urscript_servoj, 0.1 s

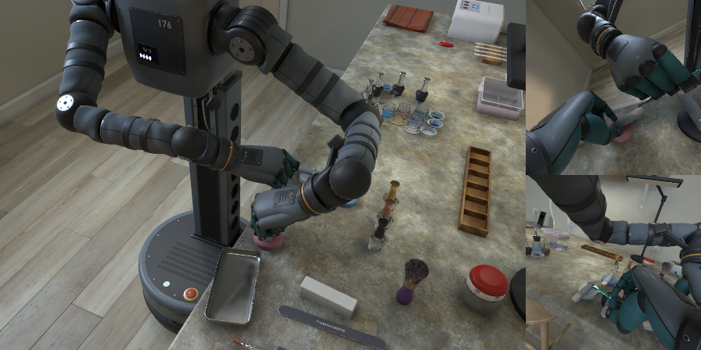R joints 58 -16 -89 80 97 -39 -16, 156 312 55, -50 28 -82, -10 92 37, 0, tips 18 37 107, 19 53 108, 7 45 63, -10 43 56, -22 42 51. L joints -14 60 26 99 105 -99 -68, 289 338 34, -12 -11 -99, -27 96 -7, 3, tips 17 -35 125, 16 -61 125, 7 -44 68, -10 -42 60, -22 -40 55. Torso joints 617. Camera 806 523 639, -70 -28 -65, -40 92 4
servoj([1.0119, -0.2708, -1.5477, 1.4004, 1.6958, -0.6781, -0.2771]) # right
rq_move(255) # right
set_thumb([0.018, 0.037, 0.107]) # right
set_index([0.019, 0.053, 0.108]) # right
set_middle([0.007, 0.045, 0.063]) # right
set_ring([-0.010, 0.043, 0.056]) # right
set_little([-0.022, 0.042, 0.051]) # right
servoj([-0.2433, 1.0483, 0.4505, 1.7324, 1.8253, -1.7194, -1.1854]) # left
rq_move(248) # left
set_thumb([0.017, -0.035, 0.125]) # left
set_index([0.016, -0.061, 0.125]) # left
set_middle([0.007, -0.044, 0.068]) # left
set_ring([-0.010, -0.042, 0.060]) # left
set_little([-0.022, -0.040, 0.055]) # left
set_torso([0.617])

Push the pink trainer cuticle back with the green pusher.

servoj([1.0322, -0.2476, -1.5562, 1.4649, 1.6690, -0.6642, -0.2129]) # right
set_thumb([0.020, 0.058, 0.091]) # right
set_index([0.024, 0.033, 0.092]) # right
set_middle([0.007, 0.045, 0.064]) # right
set_little([-0.021, 0.042, 0.051]) # right
servoj([-0.2623, 1.0387, 0.4742, 1.7380, 1.8200, -1.7151, -1.1739]) # left
rq_move(255) # left
set_thumb([0.017, -0.047, 0.122]) # left
set_index([0.017, -0.055, 0.123]) # left
set_middle([0.006, -0.044, 0.068]) # left
set_ring([-0.011, -0.042, 0.060]) # left
set_little([-0.021, -0.040, 0.054]) # left
